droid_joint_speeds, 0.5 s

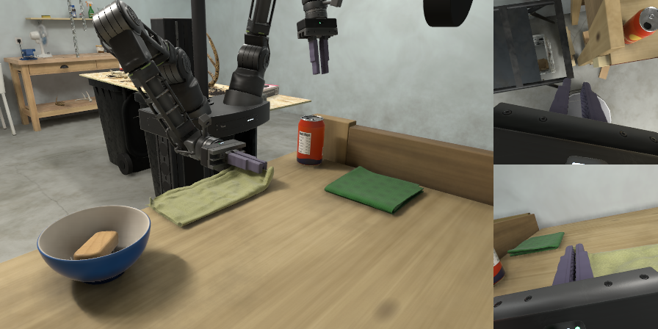R joints 56 42 21 129 -41 -72 -26, 586 -338 38, 100 1 -2, 1 -100 5, 4. L joints -70 14 -45 103 -10 60 6, 481 45 213, 24 -9 -97, -38 -93 0, 20. Torso joints 595. Camera 1108 -916 339, -65 67 -36, 72 70 0

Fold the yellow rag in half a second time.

[0.17, -0.39, 0.13, 0.04, -0.06, 0.24, 0.65, 1.00, 0.00, 0.00, 0.00, -0.01, 0.00, 0.01, 0.00, 0.82, -0.002]
